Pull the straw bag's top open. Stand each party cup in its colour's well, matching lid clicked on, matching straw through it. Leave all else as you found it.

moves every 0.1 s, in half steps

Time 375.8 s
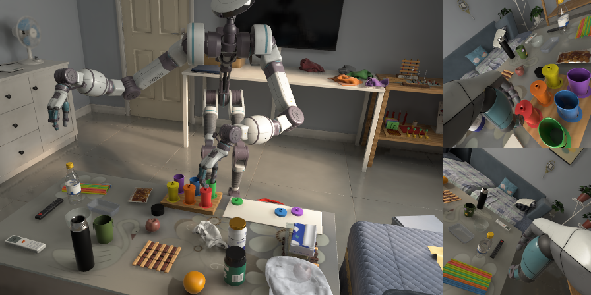C524 R305652646500600493481493402026t521525653i522590654m509554593e360635768 L492701605500600499566500575033t521467653i530412655m506415654e599652695

L582488526500472500500t501512500i500492499m500489500
L590512527500472500500t500512500i500491500m500489500
L586532528502478501500t500511500i500490500m500489500
L580556526503484499500t500508500m500493500
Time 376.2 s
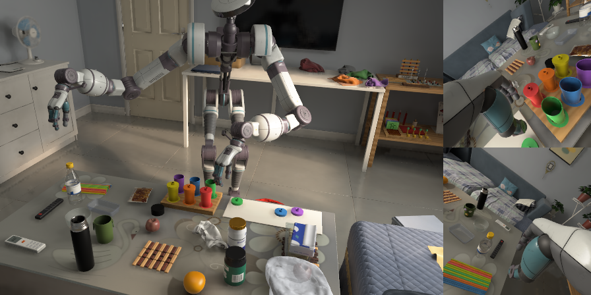C524 R305652646500600493481493402026t521525653i522590654m509554593e360635768 L510703610499600500551501586060t521482653i530401655m506401655e612654707

L573572523501492498500
L559574518e538506542
L548566514500498500500e529502532
L533550510
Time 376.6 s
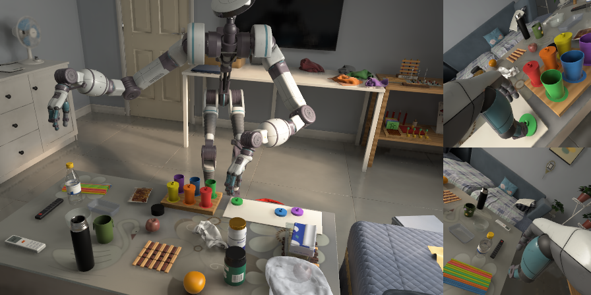C524 R305652646500600493481493402026t521525653i522590654m509554593e360635768 L524717614500600500548500588068t521486653i530398654m506398654e620656716

L521532508500500500500
L512516502
hold
hold
